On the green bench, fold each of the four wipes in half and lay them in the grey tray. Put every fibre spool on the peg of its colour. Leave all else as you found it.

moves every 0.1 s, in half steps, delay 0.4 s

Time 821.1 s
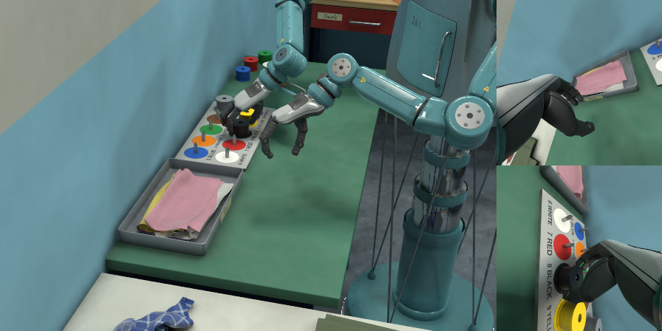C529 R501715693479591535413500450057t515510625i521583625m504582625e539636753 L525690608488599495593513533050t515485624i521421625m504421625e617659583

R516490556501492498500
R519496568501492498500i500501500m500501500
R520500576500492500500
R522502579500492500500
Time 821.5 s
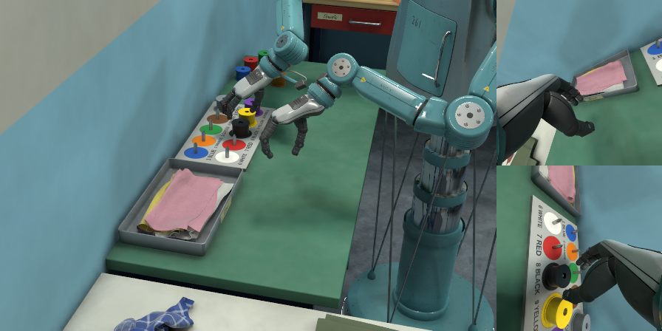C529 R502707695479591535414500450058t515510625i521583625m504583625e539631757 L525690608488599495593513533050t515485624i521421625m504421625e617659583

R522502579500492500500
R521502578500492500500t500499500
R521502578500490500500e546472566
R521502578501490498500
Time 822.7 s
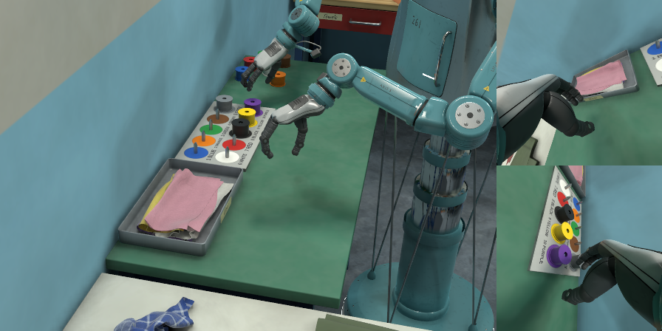C529 R514706740473591531424500435061t515509625i521585625m504584625e566619799 L525690608488599495593513533050t515485624i521421625m504421625e617659583

R521502578500490500500
R521500578500490500500i500501500m501501500
R521500578500492500500
R521500578500492500500m500501500
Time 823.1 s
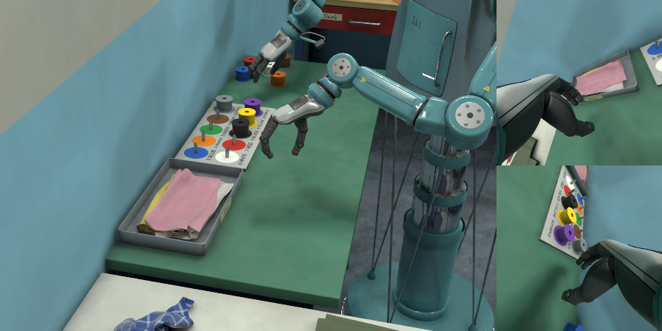C529 R518707759472591529429500430061t515508625i521585625m504585625e579613807 L525690608488599495593513533050t515485624i521421625m504421625e617659583

R521502578500492500500
R521502578500492500500t500499500
R521502578500492500500
R521502578500492500500
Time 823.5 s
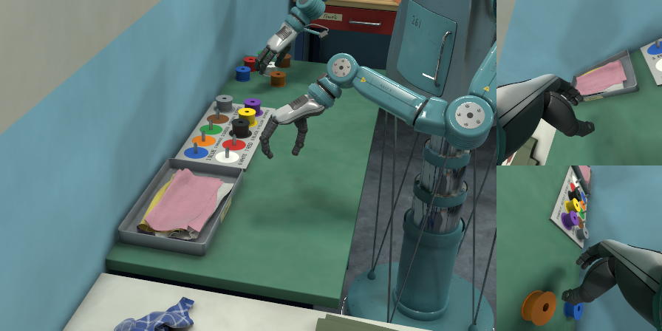C529 R523707776469591527434500425062t515508625i521586625m504585625e591608811 L525690608488599495593513533050t515485624i521421625m504421625e617659583

R521502578500492500500
R521500578500492500500i500501500m500501500e524512500
R521500578501490498500e518510500
R519500577501490498500
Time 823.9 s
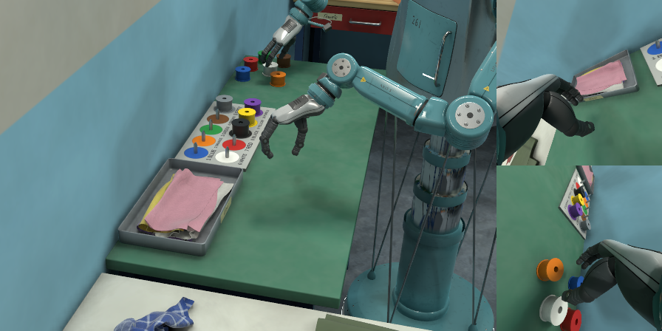C529 R527707792468591525439500421063t515508625i521586625m504586625e603610813 L525690608488599495593513533050t515485624i521421625m504421625e617659583

R520502576500492500500
R521502574500494500500t500499500
R516512560500494500500
R510524540
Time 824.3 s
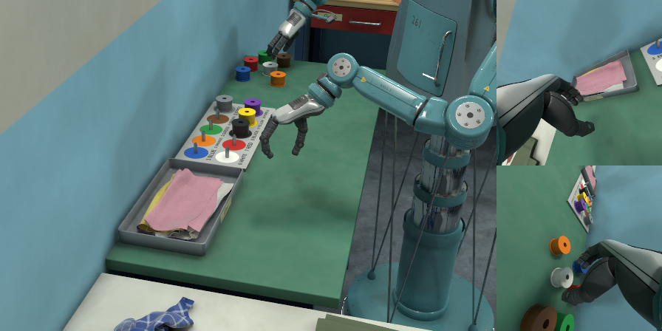C529 R531707807466591523443500418064t515508625i521586625m504586625e610613813 L525690608488599495593513533050t515485624i521421625m504421625e617659583

R503536521500498500500
R501542507e490538493
R499540502e508562488
R502536501e522570482
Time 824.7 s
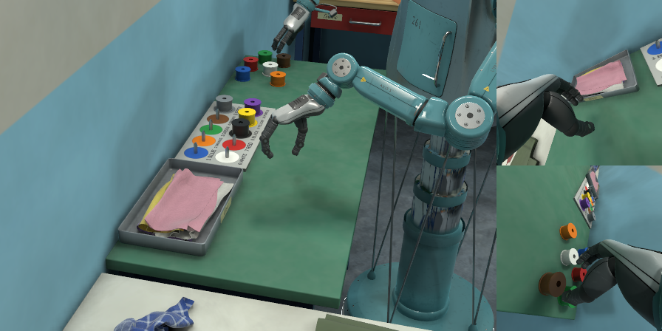C529 R536708824465592520449500414065t515507625i521587625m504587625e611618813 L525690608488599495593513533050t515485624i521421625m504421625e617659583

R503530499e517560482
R501522498e509540486
R498512499e504520491
R500504500
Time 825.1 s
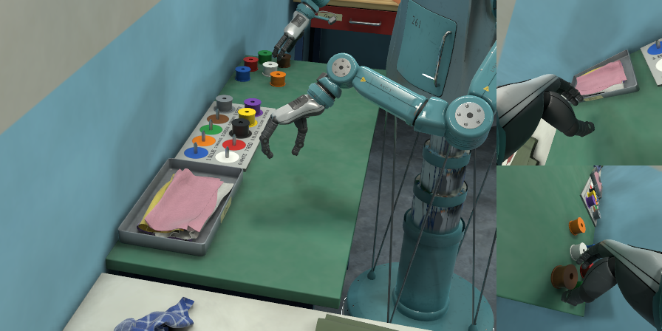C529 R536716827465591520450499413065t515507625i521587625m504587625e609627811 L525690608488599495593513533050t515485624i521421625m504421625e617659583

R500500500
hold
Rt500502500i500497500m500497500
Rt500504500i500495500m500495500
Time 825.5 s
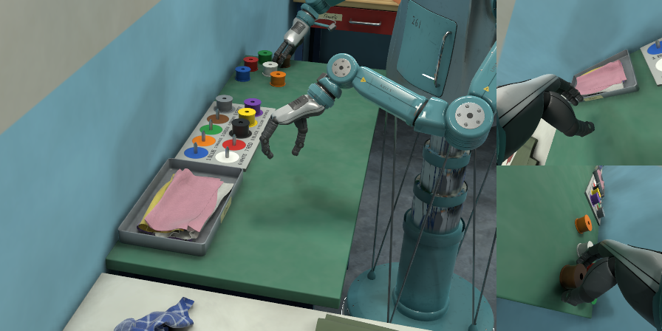C529 R536721827465591520450500413065t515507625i521587625m504587625e612637808 L525690608488599495593513533050t515485624i521421625m504421625e617659583

Ri500495500m500495500
Rt500503500i500495500m500495500
Rt500504500i500495500m500495500
Ri500495500m500495500
Rt500504500i500495500m500495500
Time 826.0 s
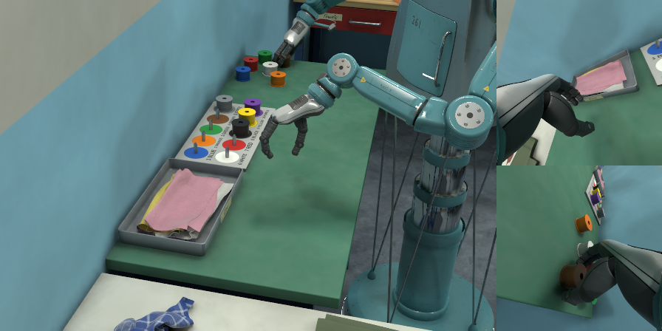C529 R536721827465592520450500413061t515508625i521584625m504584625e612637808 L525690608488599495593513533050t515485624i521421625m504421625e617659583

Rt500504500i500495500m500495500
Rt500504500i500495500m500495500
Rt500500499i500499500m500495500
Ri500501500m500495500
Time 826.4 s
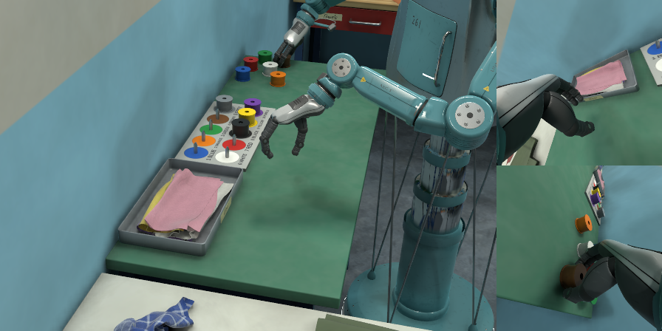C529 R536721827465591520450500413050t515513625i521578625m504578625e612637808 L525690608488599495593513533050t515485624i521421625m504421625e617659583

Rt500504500i500498500m500500499
Rt500510499i500495499m500500499
Rt500513499i500492499m500499499
Rm500497500
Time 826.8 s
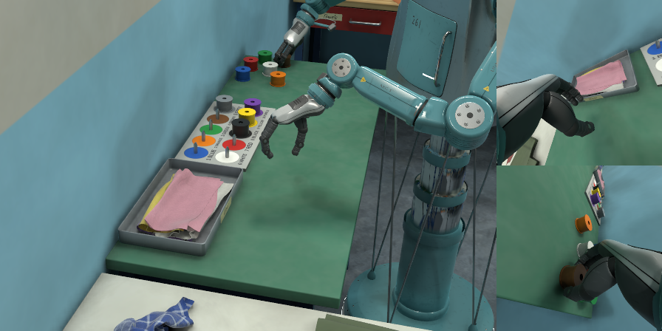C529 R536721827465591520450500413043t515515625i521574626m504572625e612637808 L525690608488599495593513533050t515485624i521421625m504421625e617659583

Rt501511499m500496500
Ri499492498m500496499
hold
hold
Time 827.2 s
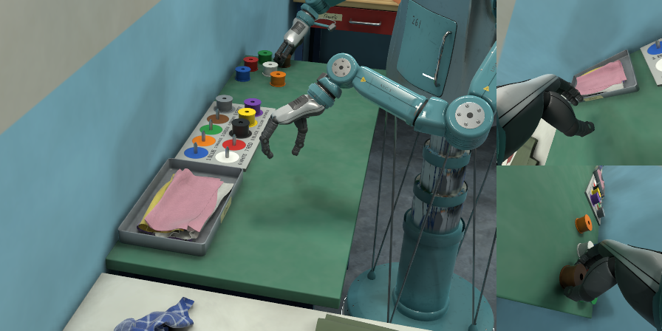C529 R536721827465591520450500413042t515516624i521573625m504572625e612637808 L525690608488599495593513533050t515485624i521421625m504421625e617659583

R500492500
R500484500
R500474500
R500468500
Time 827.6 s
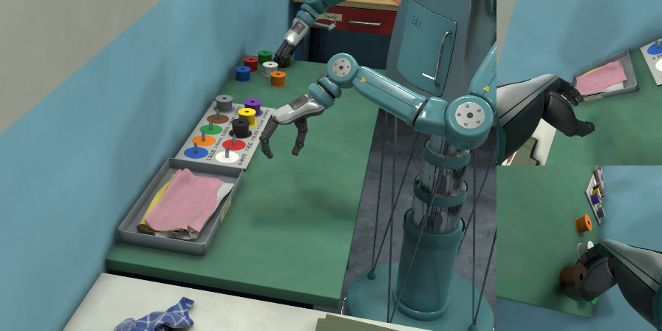C529 R536721827465591520450500413041t515516624i521573625m504571625e612637808 L525690608488599495593513533050t515485624i521421625m504421625e617659583

R500460500
R499456497
R493460486
R487470472500502500500
